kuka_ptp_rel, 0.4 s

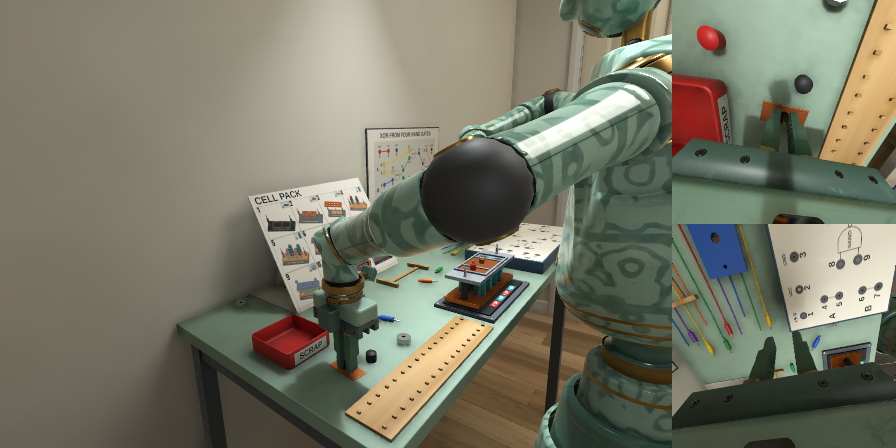R joints 120 61 -126 119 -112 84 -53, 418 -300 156, 1 0 -100, -99 12 -1, 24. L joints 66 69 -85 100 97 -81 -46, 423 396 16, 0 -1 -100, -98 22 0, 11. Torso joints 328. Base. Camera 99 856 388, 57 -79 -22, -82 -58 -5

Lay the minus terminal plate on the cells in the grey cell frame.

L: PTP_REL {A1 4.02, A2 2.16, A3 1.38, A4 5.27, A5 4.53, A6 -6.78, A7 4.64}
L: GRIP(0.0)
